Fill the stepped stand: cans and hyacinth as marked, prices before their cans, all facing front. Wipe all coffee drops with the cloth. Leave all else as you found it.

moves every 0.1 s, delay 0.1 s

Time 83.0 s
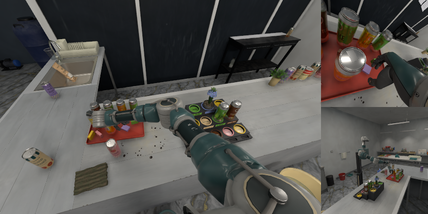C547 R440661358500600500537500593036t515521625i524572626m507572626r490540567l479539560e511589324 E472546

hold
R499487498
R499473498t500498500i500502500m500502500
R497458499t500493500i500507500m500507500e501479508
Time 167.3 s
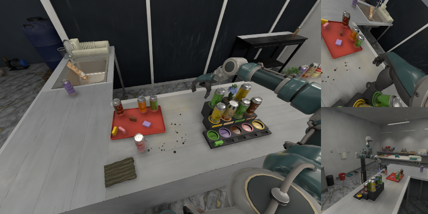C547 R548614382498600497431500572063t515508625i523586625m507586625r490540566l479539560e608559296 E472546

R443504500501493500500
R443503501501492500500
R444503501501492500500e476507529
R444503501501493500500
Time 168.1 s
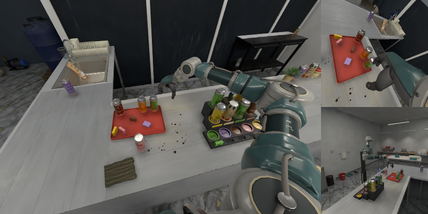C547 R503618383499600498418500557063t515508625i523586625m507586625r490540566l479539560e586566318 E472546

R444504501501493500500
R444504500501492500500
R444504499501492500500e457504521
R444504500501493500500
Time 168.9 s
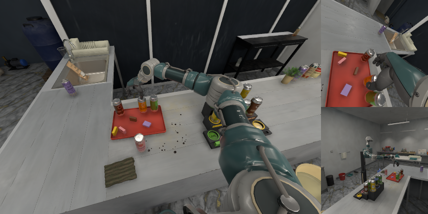C547 R461623384500600498408500539063t515508625i523586625m507586625r490540566l479539560e555571331 E472546

R471543499501493500500
R485551498501493500500e473524497
R495553498501493500500
R500550498501493500500
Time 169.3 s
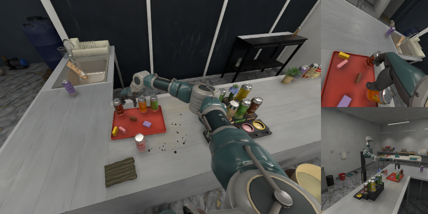C547 R451641384500600499404500529063t515508625i523586625m507586625r490540566l479539560e541579331 E472546

R500546498501494500500
R499535498
R500525498
R500512498
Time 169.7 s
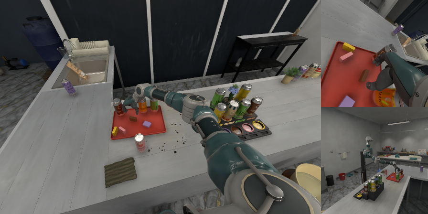C547 R450658384500600500403500523063t515508625i523586625m507586625r490540566l479539560e534589328 E472546

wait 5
R500499498
hold
hold
R501505497500499500500t500496500i500504501m500504500
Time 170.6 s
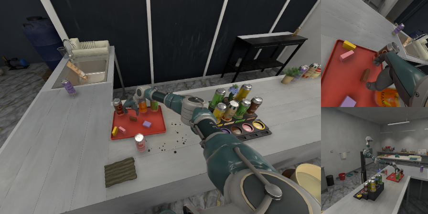C547 R451661384500600500403500523063t515508625i523586625m507586625r490540566l479539560e533591327 E472546

R501511496500498500500
R500515495i500503500
R500516497
R500517498
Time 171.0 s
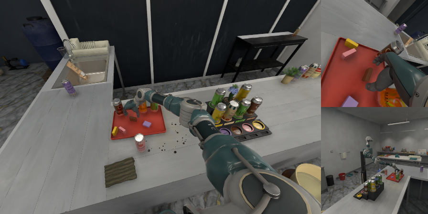C547 R451666383500600500402500522070t515504625i524590626m507590625r490540566l479539560e531594326 E472546

R500518498
R500516497
R500513498
R500506498
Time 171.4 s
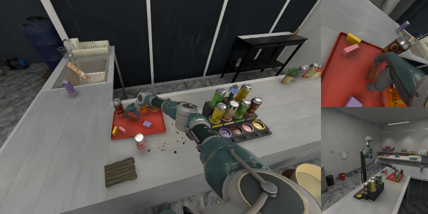C547 R451673383500600500402500522070t515504625i524590625m507590625r490540566l479539560e527597324 E472546

hold
hold
Rt500501500i500497500m500497500
Rt500507500i500492500m500492500
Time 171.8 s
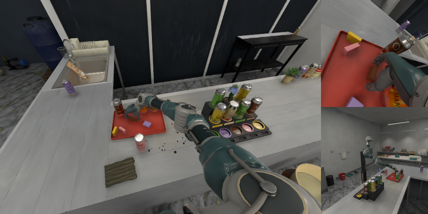C547 R451674383500600500402500522070t515504625i524589625m507589625r490540566l479539560e527597323 E472546

Rt500510500i500488500m500488500
Rt500510500i500488500m500488500
Rt500509500i500494500m500495500
Rt500508500i500495500m500495500
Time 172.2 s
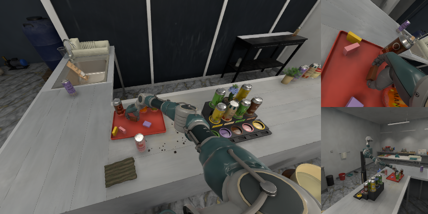C547 R451674383500600500402500522047t515515625i524577626m507577626r490540566l479539560e527597323 E472546

Rt500501499i500498499m500498499
Rt501505499i500495499m500495498r500500498l500500498
Rt501512498i499493499m499493498r500500497
Rt501514498r500500497l501500497
Rt501515498i499493499m500492499r500500497
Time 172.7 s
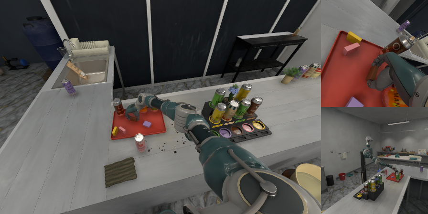C547 R451674383500600500402500522045t515515624i523575625m506575625r490540564l479539558e527597323 E472546

Ri500492499r500500497l501501497
Rr500500497
Rt500515498r500500497l500500498
Rr500500497l500500498
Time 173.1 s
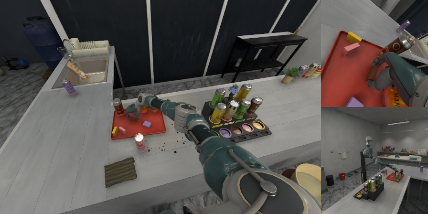C547 R451674383500600500402500522045t515515624i524575625m507575626r490540560l479540555e527597323 E472546

R500497498
R500486498r500501498l500501498
R500472498e512485509
R500458499e517478512
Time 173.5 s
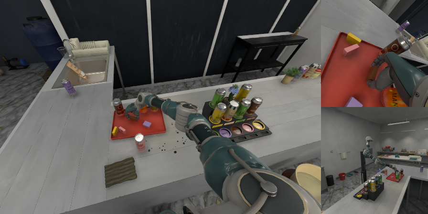C547 R451669383500600500402500521045t515515624i524575625m507575626r491541557l479541552e530595325 E472546

R499448499t501515498r499501499l500501499e518475512
R499443498e517474511
R499441498e514473509
R499441498r500502499e510473508
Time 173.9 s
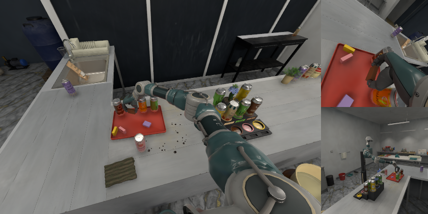C547 R451647383500600500402500522045t515515624i524575625m507575626r490541556l478542551e538584330 E472546

R499441498e508474507
R500441498e506474506
R500441498e503476505
R499445498e501475504
